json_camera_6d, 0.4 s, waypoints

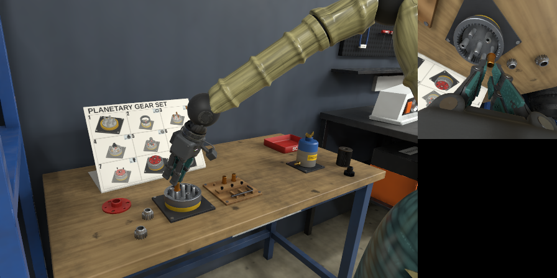R -104 106 834, -40 78 48, -50 25 -83, 14. Base. Camera 473, 3 -95 -31
{"arm": {"position": [-0.104, 0.106, 0.834], "rotation": [0.767, 0.568, -0.297, -0.504, 0.249, -0.827], "gripper": 0.014}, "base": [0.000, 0.000, 0.000]}

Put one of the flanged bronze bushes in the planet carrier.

{"arm": {"position": [-0.105, 0.112, 0.837], "rotation": [0.767, 0.568, -0.297, -0.504, 0.249, -0.827], "gripper": 0.000}, "base": [0.000, 0.000, 0.000]}
